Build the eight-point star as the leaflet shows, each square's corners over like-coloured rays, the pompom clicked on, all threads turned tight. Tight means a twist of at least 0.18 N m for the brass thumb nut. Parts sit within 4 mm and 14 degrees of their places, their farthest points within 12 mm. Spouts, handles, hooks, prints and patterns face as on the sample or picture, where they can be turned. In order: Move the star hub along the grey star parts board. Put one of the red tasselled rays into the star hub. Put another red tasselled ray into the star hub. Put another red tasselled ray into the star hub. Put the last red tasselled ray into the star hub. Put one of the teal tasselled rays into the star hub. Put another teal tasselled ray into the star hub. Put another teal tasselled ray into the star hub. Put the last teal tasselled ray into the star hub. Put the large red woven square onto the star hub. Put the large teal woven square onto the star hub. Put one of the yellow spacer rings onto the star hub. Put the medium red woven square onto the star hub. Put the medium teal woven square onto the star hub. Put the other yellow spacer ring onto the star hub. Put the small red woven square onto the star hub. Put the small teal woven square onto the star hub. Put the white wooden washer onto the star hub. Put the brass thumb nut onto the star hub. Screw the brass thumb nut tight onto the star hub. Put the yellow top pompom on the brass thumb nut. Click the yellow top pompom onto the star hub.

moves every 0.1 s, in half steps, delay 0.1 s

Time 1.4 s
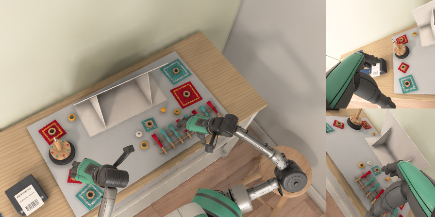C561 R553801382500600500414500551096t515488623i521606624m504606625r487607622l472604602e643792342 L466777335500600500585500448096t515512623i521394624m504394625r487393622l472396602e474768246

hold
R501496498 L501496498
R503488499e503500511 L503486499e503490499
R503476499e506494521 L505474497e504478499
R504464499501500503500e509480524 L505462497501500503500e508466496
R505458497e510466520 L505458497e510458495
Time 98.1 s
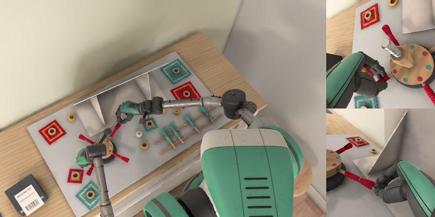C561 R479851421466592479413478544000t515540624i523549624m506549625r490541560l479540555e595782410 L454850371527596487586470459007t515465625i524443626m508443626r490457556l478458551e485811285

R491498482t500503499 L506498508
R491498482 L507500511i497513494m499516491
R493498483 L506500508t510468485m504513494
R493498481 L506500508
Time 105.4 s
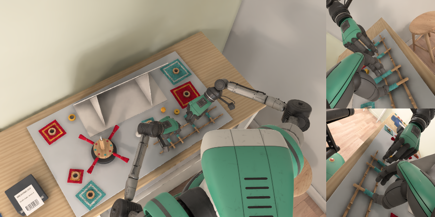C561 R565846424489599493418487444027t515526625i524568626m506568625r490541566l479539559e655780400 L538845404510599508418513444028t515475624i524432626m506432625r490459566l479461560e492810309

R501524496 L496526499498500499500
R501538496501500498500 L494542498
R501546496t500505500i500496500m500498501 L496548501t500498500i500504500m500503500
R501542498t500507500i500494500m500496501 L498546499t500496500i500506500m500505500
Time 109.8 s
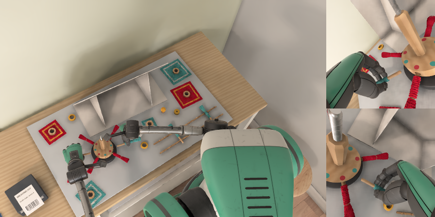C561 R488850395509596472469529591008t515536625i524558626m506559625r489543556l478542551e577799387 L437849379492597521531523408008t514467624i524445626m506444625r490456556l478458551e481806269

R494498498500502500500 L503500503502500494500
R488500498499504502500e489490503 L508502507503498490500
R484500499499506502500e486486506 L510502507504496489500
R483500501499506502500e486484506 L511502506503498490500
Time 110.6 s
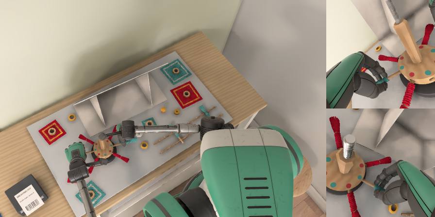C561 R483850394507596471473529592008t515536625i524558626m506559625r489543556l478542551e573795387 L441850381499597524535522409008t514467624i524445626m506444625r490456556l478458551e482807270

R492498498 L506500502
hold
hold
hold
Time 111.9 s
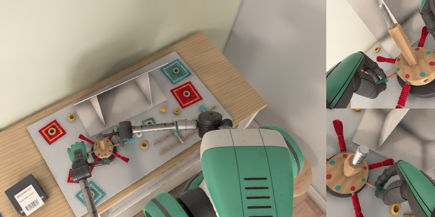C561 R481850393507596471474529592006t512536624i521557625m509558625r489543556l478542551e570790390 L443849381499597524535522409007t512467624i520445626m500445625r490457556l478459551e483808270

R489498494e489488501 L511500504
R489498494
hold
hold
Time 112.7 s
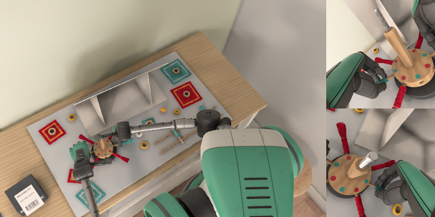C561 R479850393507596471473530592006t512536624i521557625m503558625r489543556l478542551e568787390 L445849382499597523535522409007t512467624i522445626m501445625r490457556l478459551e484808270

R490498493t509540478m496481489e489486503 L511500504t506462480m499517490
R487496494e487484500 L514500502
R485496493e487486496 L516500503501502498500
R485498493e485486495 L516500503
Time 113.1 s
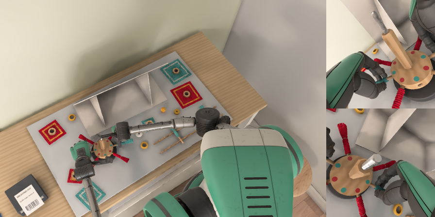C561 R479850392507596471473530592006t513536624i521557626m508558625r489543556l478542551e567785391 L446849383499597523535522409006t512466624i523446626m506444625r490457556l478459551e485809270

R485498493t512540478i499479490m499482490e485486495 L516500503
R485496495e487486496 L516500503
R487496494e487486496 L515500505
R486496491i492483492m495480489e489488494 L513500504
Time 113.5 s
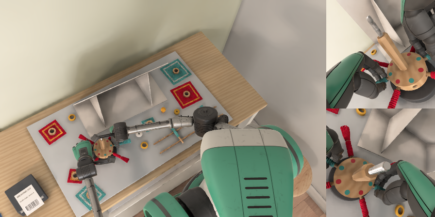C561 R477850392507595471474530592006t514536625i528556625m510558624r489543556l478542551e565783390 L448849383499597524534522409006t511466624i523445626m504444625r490457556l478459551e485810270

Re491492495 Lt509462481m500518490
hold
Rt514540477i495481491m500482490
Rm501483491
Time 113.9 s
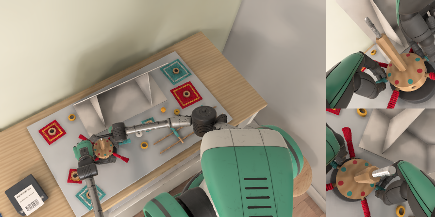C561 R475850391507596471474530592006t511536624i523557625m504558625r489543556l478542551e563781390 L448849384499597524535522409006t510466623i523446626m509444625r490457556l478459551e486810271

R497496495t514539478m502484492 Lt510463482m496517491
R507498498502506501500t507537481i503479491m502486493 L510500503500506500500t510465483i496521490m495516491
R514498496502512501500t504535482i503480491m499485492 L507500504500512500500t511466484i496520490
R519498493500516500500t503533483m501486493 L506500506500518500500t511467485m499516491
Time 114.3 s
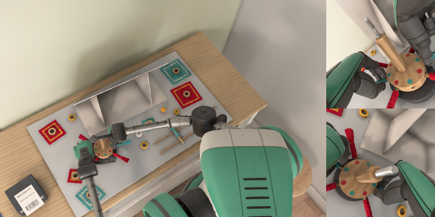C561 R475850390506596471474529592006t519536624i517558625m504558625r489543556l478542551e563781390 L449849384499597524534523409006t510466623i523446626m506444625r490457556l478459551e486810271

R520498490500520500500t502533484 L511500506501520498500t510468485i495519491m495515492
R521498488500522500500t501532484 L513498506500522500500t509468486
R522498484500524500500t501531485 L515498507500524500500i494518491
R520498483500524500500e501498503 L515498507500524500500
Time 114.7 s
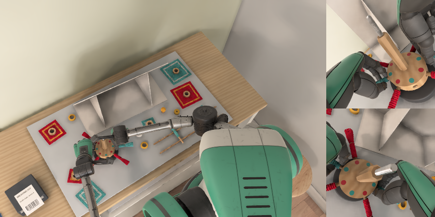C561 R478850389502596471485529595006t519537624i516558625m505558625r489543556l478542551e565783391 L450849385502597524522523405007t514467624i527446626m504444625r490457556l478459551e481807271

R520498483499524497500t499531486e498490506 L515498507500524500500t509469486m503514493
R518498483499522497500e497492503 L512498508501522498500
R518498483500522500500t498530486m500486493 L512500508499520497500
R516498484500518500500 L513498506500516500500t507469486m499513493
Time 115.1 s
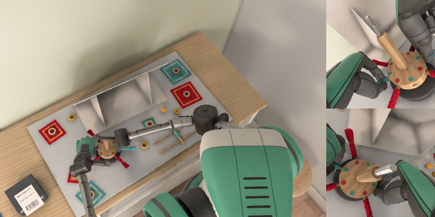C561 R480850387498596471500529596007t518537624i516558625m505558625r489543556l478542551e565782391 L452849387506597523506523403007t514467624i517445625m506445625r490457556l478459551e477805274

R513498485498514499500t497530486 L513498504500514500500t506469486
R510498488498510499500
Rt497530486
hold
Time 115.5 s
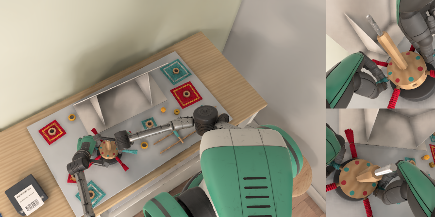C561 R482850385494596471510529595007t517537624i516558625m504558625r489543556l478542551e566783391 L454849388509597522496522403007t514467624i517445625m505445625r490457556l478459551e476804276

Rt496530486m501487494 Lt506469487i503519492
L500498500
Rt495530485
Lt505469487
hold
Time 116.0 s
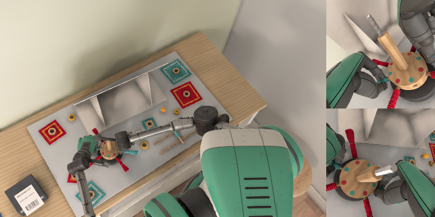C561 R483850384494595471511530595007t515536624i516558625m505558625r489543556l478542551e566783391 L454849388509597522496522403007t514467624i518446625m505445625r490457556l478459551e476804276

Rt497516494i504487495m500493497
R501500498t501500500i500500501m500499500
Rt501499500i499501500m500501500 Lt504468486
Rt501499500i497502500m500502500
Rt501499500i498502499m500502500
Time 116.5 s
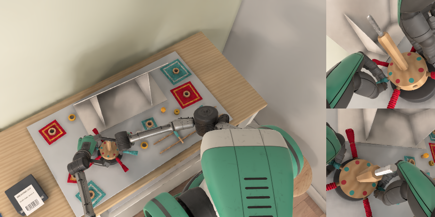C561 R483850384494595471511530595010t515534625i517560626m505560626r489543556l478542551e566783391 L454849388509597522497522403007t513467624i518446625m505445625r490457556l478459551e476804276

Rt501498500i499502500m500503500r500500501
Rt500493500i502505500m501505500r501497503l500499504 Lt504469487
Rt500494500i505504500m501504500r500498506l500499503
Rt499497500m501502500r500499504l501497504
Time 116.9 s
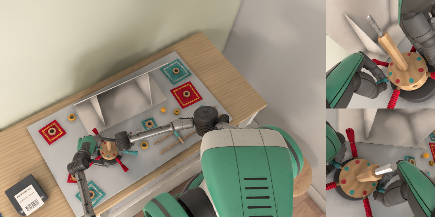C561 R483850384494595471511530595016t516531625i516562626m505563625r490542557l478541552e566783391 L454849388509597522497522403007t513467624i518446625m505445625r490457556l478459551e476804276

Ri504501500r500500503l501498503
Ri503501500r500500502l501499503 Lt503469486
Rr500500502
R506500500r500500502l501500502
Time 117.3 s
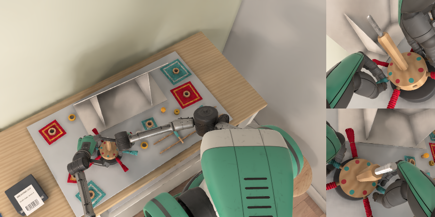C561 R483850384494595471511530595022t515528625i523565626m506565625r490540563l479539557e566783391 L454849388509597522497522403007t513467624i518446625m505445625r490457556l478459551e476804276

R515500500i501500500r500500502l500500502
R521500498r500500502
R522500496r500500502
R517500499 Lt502469487
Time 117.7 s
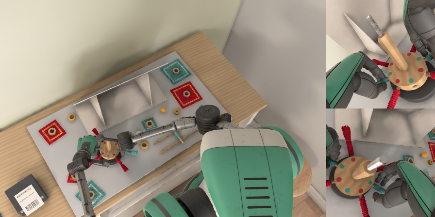C561 R486850384494595471511530595022t515528625i524565626m506565625r490540565l478539559e568784393 L454849388509597522497522403007t513467624i518446625m505445625r490457556l478459551e476804276

R509500499
hold
hold
hold
Rt500497500i500502500m500503500 Lt501484495i502512495m500507497
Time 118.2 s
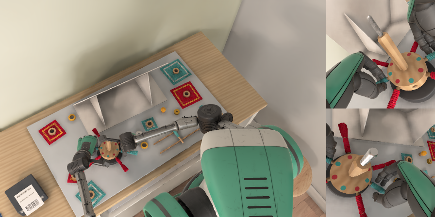C561 R487850384494595471511530595022t515528625i524565626m506565625r490540566l478539559e570785394 L454849388509597522497522403007t512467624i518446625m505445625r490457556l478459551e476804276

Lt501500500i500501500m500501500
Ri500502500 Lt500501500i499499500m500499500
Lt500501500i499498500m500498500
Lt500501500i499498500m500498500
Lt500501500i499497500m500497500r500500501
Lt501506500i501490500m500491500r500500503l500501504
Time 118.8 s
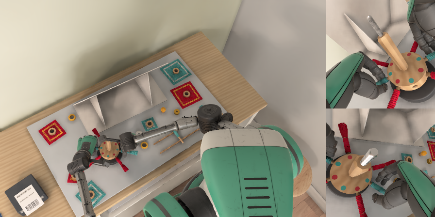C561 R487850384494595471511530595027t515525625i524568626m506568625r490540566l478539559e570785394 L454849388509597522497522403012t513470625i517443626m505443626r490457556l478459551e476804276

Lt502506500i504489500m501490500r500502506l500501503
Lt502503500r500504505l501503504
Li504497500r500502505l501501504
Li503499500r500501504l500501504
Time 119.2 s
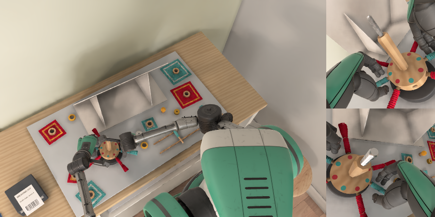C561 R487850384494595471511530595027t515525625i524568626m506568625r490540566l478539559e570785394 L454849388509597522497522403028t514475625i520433626m506433626r490459561l478460555e476804276

Lr500500502
R502494501 Lt500499500r500500502l500500502
R504484501
R508466500 L500492500
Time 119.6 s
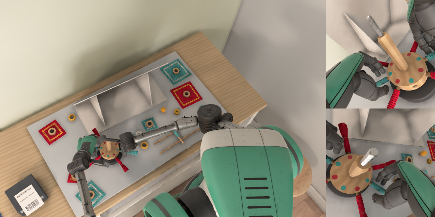C561 R487850384494595471511530595027t515525625i524568626m506568625r490540566l478539559e570785394 L454849388509597522497522403028t515475625i523432626m506432626r490460565l478461559e476804276

R515450498 L498478499
R529442501500496500500 L489460501
R545442504500492500500e537480541 L476442503
R560456517501480503500 L472436510500502500500
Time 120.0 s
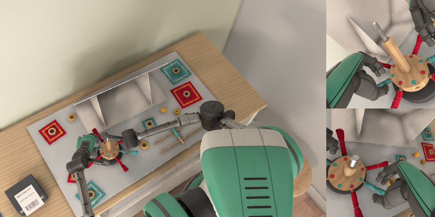C561 R491841383494596471510529595027t515525625i524568626m506568625r490540566l478539559e573783398 L453845388509597522497522403027t515474625i523432626m506432626r490460566l479461560e475803276

R570476532505462506500 L479438521499506502500
R582496547506446508500 L499450542499512502500
R590502553507436511500 L528460565499518502500
R593504557507432513500e648470551 L556470583497524503500
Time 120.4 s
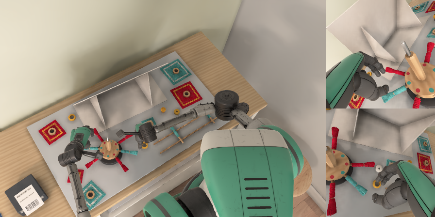C561 R504835389497596473486526595027t515525625i524568626m506568625r490540566l478539559e589780409 L449833392509597522492522403027t515474625i523432626m506432626r490460566l479461560e471799281

R595504557508432513500e652462535 L577474589497528503500
R595504557508432513500e654458517 L595482578499532504500
R596504555507432511500e651456499 L611492554498532506500
R598506556507432511500e643450484 L621506530498532506500
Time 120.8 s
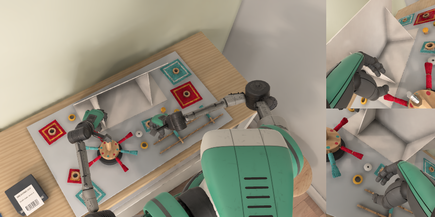C561 R524836401499598479441517579027t515525625i524568626m506568625r490540566l478539559e620773417 L464828409511598518473520406027t515474625i523432626m506432626r490460566l479461560e471799298

R598506554507430513500 L625514510499530504500
R592504554507434513500 L620516500499528502500
R583504549507440511500 L610516497499526502500
R576504545505446510500 L601516498499524502500
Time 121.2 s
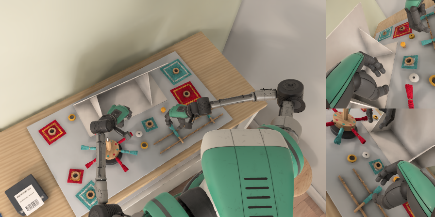C561 R541837410500599483412508548027t515525625i524568626m506568625r490540566l478539559e646763412 L486830412511598515455518412027t515474625i523432626m506432626r490460566l479461560e476801304

R570504543505448510500 L595516498499524502500
R568504542506450508500 L592516500499522502500
R569504541506448508500 L592514500499522504500
R575504542505444510500 L599514498499522504500
